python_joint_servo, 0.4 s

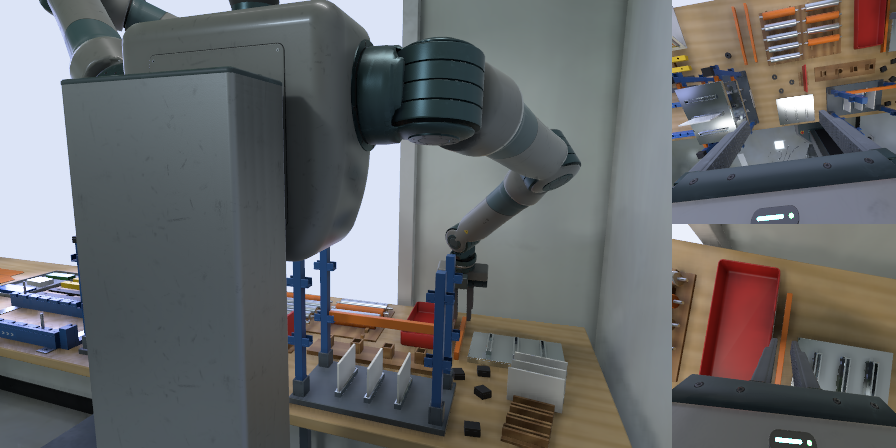R joints 79 24 -121 67 -106 41 58, 771 -223 872, 34 1 -94, 1 -100 0, 25. L joints -28 133 31 117 -57 71 -137, 497 343 1310, 0 0 -100, 0 -100 0, 128. Torso joints 892. Base. Camera -505 -328 1342, 92 35 -17, 36 -93 0
right.servo_j([1.385, 0.426, -2.117, 1.175, -1.856, 0.707, 1.015])
right.gripper.move(0.025)
left.servo_j([-0.481, 2.315, 0.545, 2.037, -1.003, 1.241, -2.392])
left.gripper.move(0.128)
torso.move(0.892)
base.move(0.000, 0.000, 0.000)

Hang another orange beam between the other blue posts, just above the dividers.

right.servo_j([1.294, 0.378, -2.111, 1.052, -1.869, 0.654, 0.985])
